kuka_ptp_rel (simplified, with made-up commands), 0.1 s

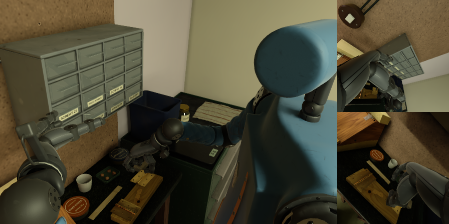R joints 17 37 -30 129 -162 91 -136, 425 -223 133, 1 0 -100, 100 -2 1, 17, tips 17 23 107, 26 69 109, 6 44 75, -13 40 67. L joints 45 24 -7 113 86 -73 85, 463 95 509, -24 -97 4, -93 25 26, 96, tips 17 13 122, 29 -106 124, 6 -107 125, -18 -107 121. Torso joints 604. Camera 208 508 780, 15 -87 -46, -98 -20 6

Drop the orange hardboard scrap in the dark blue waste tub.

R: PTP_REL {A1 0.07, A2 -0.09, A3 -0.17, A4 0.04, A5 -0.12, A6 0.11, A7 0.11}
R: GRIP(17.4)
